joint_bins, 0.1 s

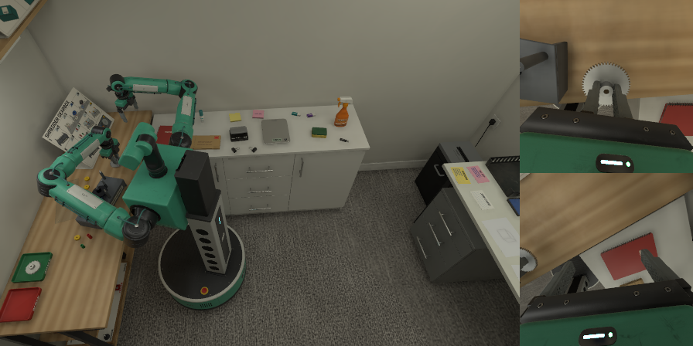R joints 115 79 -90 111 -77 111 -141, 457 -463 214, 1 0 -100, -8 -100 0, 110. L joints 111 -10 -102 86 112 -77 91, 458 -202 99, 1 0 -100, 1 -100 0, 20. Torso joints 519. Base. Camera -552 720 1406, 13 -60 -79, -98 -20 0

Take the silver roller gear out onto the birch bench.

128 128 128 128 128 128 128 255 124 127 123 128 124 133 129 0 128 128 128 128
